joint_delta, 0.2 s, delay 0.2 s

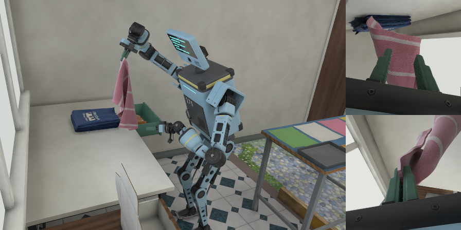R joints 144 35 -76 83 94 -105 -38, 525 -202 1366, 48 5 -87, -88 3 -48, 3. L joints 48 36 -67 132 -6 -42 25, 405 -17 954, 65 -72 -26, 76 55 35, 38. Torso joints 459. Base. Camera 1002 1477 1769, -41 -82 -40, -90 43 6

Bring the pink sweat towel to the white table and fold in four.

R522446502413472500464498 L390434583477415541597500 B500500500
